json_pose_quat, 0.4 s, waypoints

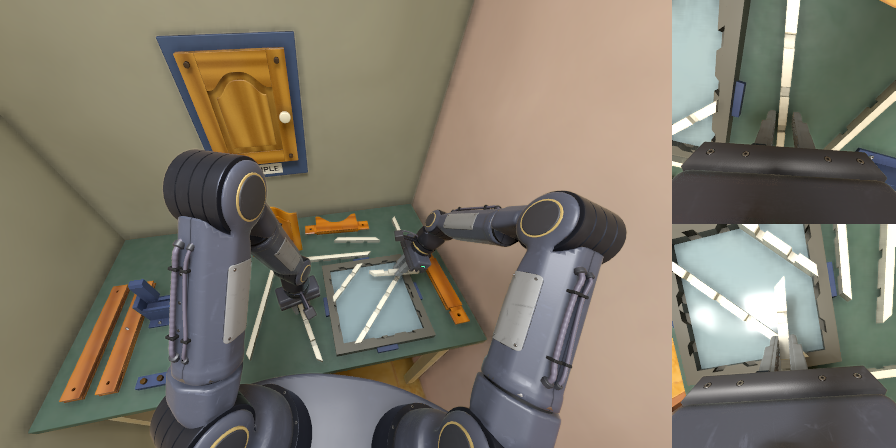R 511 -146 69, -9 37 -93, 98 19 -2, 13. L 360 146 49, 0 1 -100, -49 87 0, 23. Base. Camera 53 8 769, 67 7 -74, 11 -99 0
{"right": {"position": [0.511, -0.146, 0.069], "rotation": [0.154, -0.627, -0.755, -0.114], "gripper": 0.013}, "left": {"position": [0.360, 0.146, 0.049], "rotation": [0.001, -0.256, 0.967, 0.003], "gripper": 0.023}, "base": [0.000, 0.000, 0.000]}

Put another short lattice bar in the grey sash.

{"right": {"position": [0.439, -0.154, 0.068], "rotation": [0.160, -0.440, -0.877, -0.106], "gripper": 0.000}, "left": {"rotation": [0.002, -0.255, 0.967, 0.002]}}
